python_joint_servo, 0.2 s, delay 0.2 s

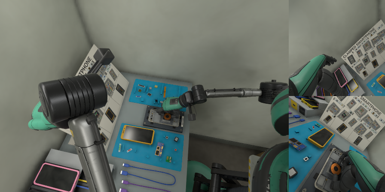R joints -12 47 -4 126 34 -62 23, 400 -252 874, -1 7 -100, 99 14 0, 20, tips 17 22 107, 17 70 108, 7 44 65, -10 41 58, -21 41 52. L joints 90 9 -46 70 39 -103 39, 603 40 1253, 0 0 -100, -100 0 0, 96, tips 15 12 123, 21 -106 124, 4 -106 125, -13 -107 122, -28 -104 102. Torso joints 323. Base. Camera 377 127 1617, 20 -51 -84, -94 -35 -1
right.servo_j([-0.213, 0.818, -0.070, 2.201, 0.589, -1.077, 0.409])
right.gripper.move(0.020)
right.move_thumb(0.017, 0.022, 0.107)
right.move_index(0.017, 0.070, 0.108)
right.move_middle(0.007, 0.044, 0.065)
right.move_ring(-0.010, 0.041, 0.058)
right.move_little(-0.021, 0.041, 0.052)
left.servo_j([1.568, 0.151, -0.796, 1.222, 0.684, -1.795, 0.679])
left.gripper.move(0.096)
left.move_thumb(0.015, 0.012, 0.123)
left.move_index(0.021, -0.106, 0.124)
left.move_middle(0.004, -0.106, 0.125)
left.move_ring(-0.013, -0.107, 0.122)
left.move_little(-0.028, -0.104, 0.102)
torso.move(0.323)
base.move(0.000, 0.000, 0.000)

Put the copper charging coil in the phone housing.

right.servo_j([-0.215, 0.815, -0.073, 2.186, 0.609, -1.057, 0.396])
right.gripper.move(0.005)
right.move_thumb(0.017, 0.024, 0.105)
right.move_index(0.018, 0.066, 0.106)
right.move_middle(0.007, 0.045, 0.065)
right.move_little(-0.021, 0.040, 0.053)
left.servo_j([1.569, 0.151, -0.796, 1.221, 0.684, -1.795, 0.678])
